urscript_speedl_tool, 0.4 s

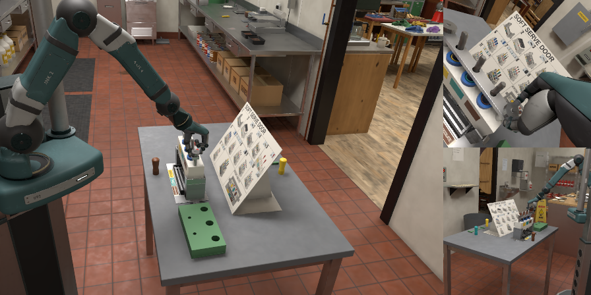R -43 662 1148, 0 100 0, 87 0 49, 14, tips 15 26 125, 15 65 125, 7 44 71. Base. Camera 1714, 4 49 87, 100 -7 0

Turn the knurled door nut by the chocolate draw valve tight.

speedl(in_tool([0.000, 0.000, 0.000, 0.00, 0.00, 0.00]), a=5)
rq_move(207)
set_thumb([-0.032, -0.004, 0.000])
set_index([0.027, 0.003, 0.000])
set_middle([0.000, 0.000, 0.000])
set_base([0.000, 0.000, 0.000])
